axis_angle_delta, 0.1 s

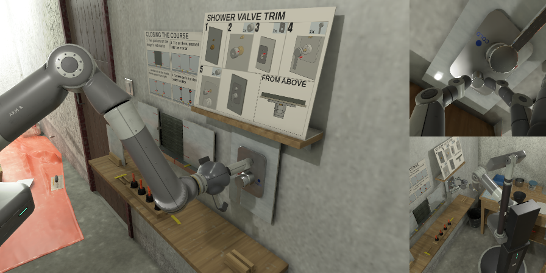R 773 290 332, 75 67 0, -55 61 -58, 24, tips 0 -24 176, 30 123 159, 0 22 178, -30 124 158. Base. Camera 665 -517 749, -2 93 -37, 100 2 0

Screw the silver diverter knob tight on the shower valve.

position: 0.0 0.0 0.0; rotation: 0.69 0.73 -0.01 0.7; gripper: 0.6; thumb: 0.0 0.5 0.0; index: 0.0 0.2 -0.1; middle: 0.0 -0.5 0.0; ring: 0.0 0.1 0.0
base: 0.0 0.0 0.0
